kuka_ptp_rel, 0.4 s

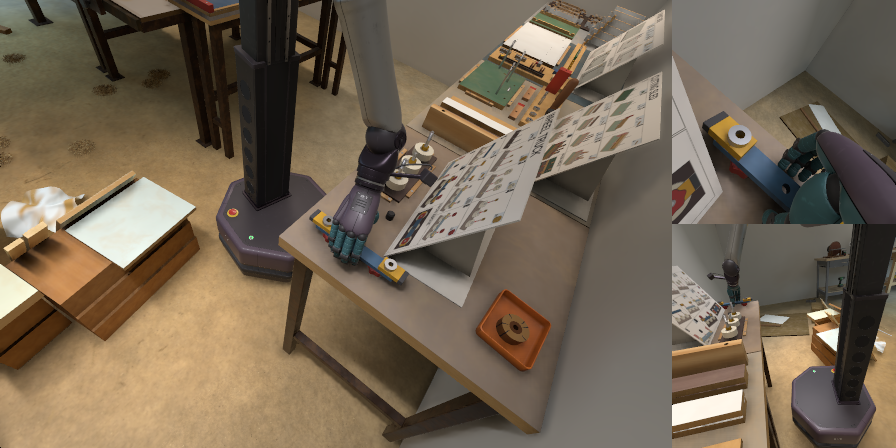R joints 33 88 24 79 52 -44 -30, 584 -201 847, 12 3 -99, 44 -90 3, 47, tips 15 16 124, 21 78 126, 4 78 125, -13 79 122, -27 80 109. Torso joints 932. Base. Camera 790 -553 1412, -39 49 -78, 62 77 17

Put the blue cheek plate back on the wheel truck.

GRIP(19.4)
SET_thumb({thumb_x -0.1, thumb_y 14.7, thumb_z 0.1})
SET_index({index_x 0.0, index_y -15.8, index_z 0.2})
SET_middle({middle_x 0.0, middle_y -14.3, middle_z -0.1})
SET_ring({ring_x 0.0, ring_y -15.7, ring_z 0.2})
SET_little({little_x -0.2, little_y -14.1, little_z 0.2})
